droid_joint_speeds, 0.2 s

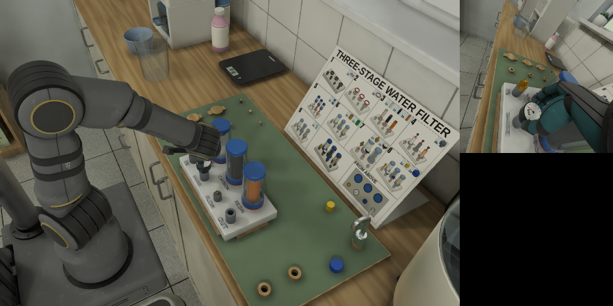R joints 58 1 61 137 59 36 -92, 369 120 106, -11 8 -99, 64 77 0, 32, tips 13 17 105, 19 61 105, 3 62 105. Torso joints 573. Base. Camera 133 -490 822, 32 61 -72, 89 -46 -1

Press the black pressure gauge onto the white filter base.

[-0.06, 0.27, -0.02, 0.02, -0.09, -0.26, -0.04, 0.78, 0.000, 0.000, 0.000, 0.000, 0.000, 0.000, 0.000, 0.000, 0.000, 0.000, 0.000, 0.000, 0.00]
